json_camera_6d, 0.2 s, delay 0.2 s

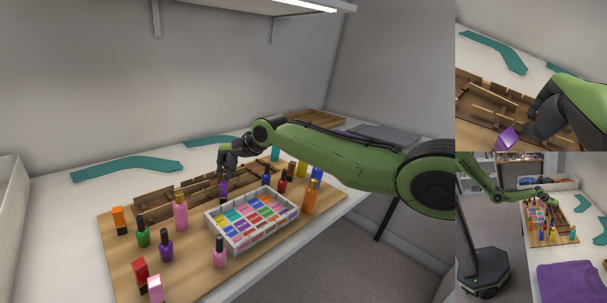R -14 73 625, -24 88 41, -49 -47 73, 5, tips 15 32 125, 15 61 125, 6 44 74, -10 40 66. Base. Camera 418, 3 -89 -45
{"arm": {"position": [-0.014, 0.073, 0.625], "rotation": [-0.839, 0.021, -0.544, -0.487, -0.475, 0.733], "gripper": 0.005, "thumb": [0.015, 0.032, 0.125], "index": [0.015, 0.061, 0.125], "middle": [0.006, 0.044, 0.074], "ring": [-0.010, 0.040, 0.066]}, "base": [0.000, 0.000, 0.000]}

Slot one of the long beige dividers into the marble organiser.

{"arm": {"position": [-0.014, 0.086, 0.631], "rotation": [-0.839, 0.021, -0.543, -0.487, -0.474, 0.734], "gripper": 0.005, "thumb": [0.015, 0.033, 0.125], "index": [0.015, 0.061, 0.125], "middle": [0.006, 0.044, 0.074], "ring": [-0.010, 0.040, 0.066]}, "base": [0.000, 0.000, 0.000]}
